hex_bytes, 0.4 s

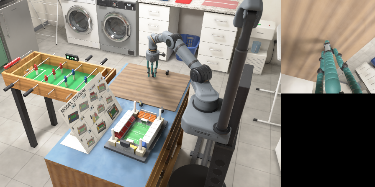R 95 1135 1779, 0 100 0, -84 0 54, 40. Base. Camera 1173, 0 60 80, 100 -1 0

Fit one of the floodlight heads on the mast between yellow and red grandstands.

8D77C96F1800800800C37800800800
